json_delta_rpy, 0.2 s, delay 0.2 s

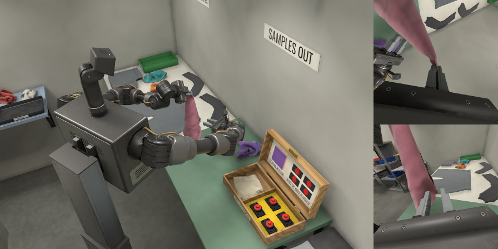R 671 -32 210, 8 98 -17, 100 -8 1, 25. L 623 32 410, 83 0 -56, 46 56 69, 2. Base. Camera -523 -954 1376, 59 53 -61, 61 -79 -9

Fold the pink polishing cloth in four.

{"left": {"grip": 0.00}}
